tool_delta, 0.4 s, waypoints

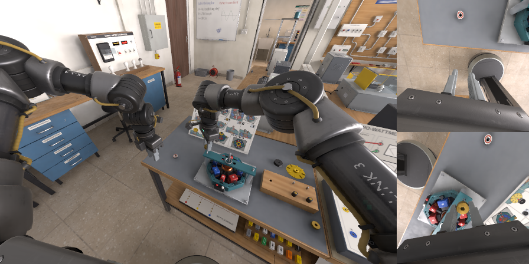R 44 467 446, 0 100 1, -33 -1 94, 27. L -188 437 360, 0 100 0, 82 0 -58, 24. Base. Camera 632, 0 65 76, 100 0 0

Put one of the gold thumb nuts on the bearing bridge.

R499502507499500500474 L500501500
